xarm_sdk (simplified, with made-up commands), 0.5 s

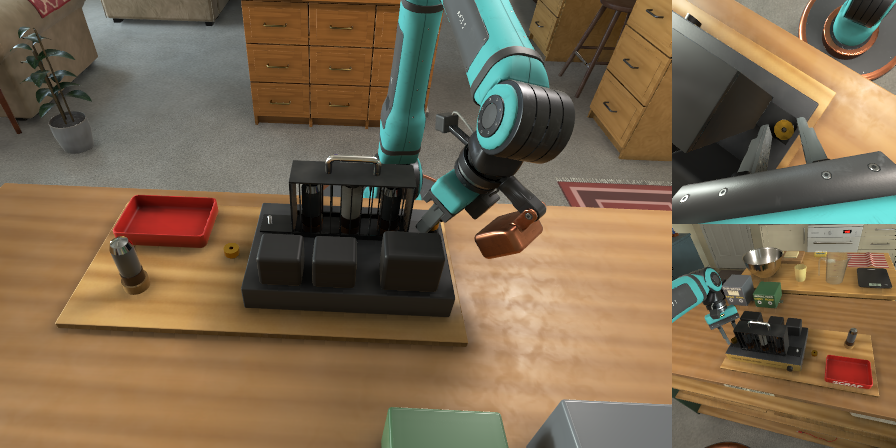R 576 86 84, -22 -32 -92, -82 57 0, 35. Base. Camera 1117 36 547, -72 -14 -68, -21 98 2
arm.set_servo_cartesian([575.6, 85.9, 84.4, -179.9, -22.5, -124.8])
arm.set_gripper_position(272)
base.move(0.0, 0.0, 0.0)

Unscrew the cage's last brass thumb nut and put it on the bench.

arm.set_servo_cartesian([574.3, 86.3, 84.1, -179.9, -23.0, -106.9])
arm.set_gripper_position(1)
